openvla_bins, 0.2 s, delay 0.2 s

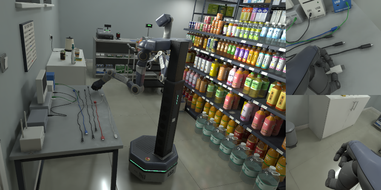R 46 -294 2355, -32 94 11, -73 -32 60, 13, tips 17 27 106, 17 67 107, 7 44 74, -10 40 66, -21 39 60. L -452 -49 1983, -28 73 63, 86 -10 50, 4, tips 18 -33 106, 19 -60 108, 7 -44 69, -10 -41 61, -21 -40 55. Base. Camera 752, 10 -92 -37

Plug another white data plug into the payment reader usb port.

128 128 128 128 128 128 35 128 128 128 128 128 128 128 128 128 128 128 128 128 128 128 129 120 125 128 128 128 0 128 129 128 128 127 128 128 128 126 128 128 127 128 127 127 128 128 128
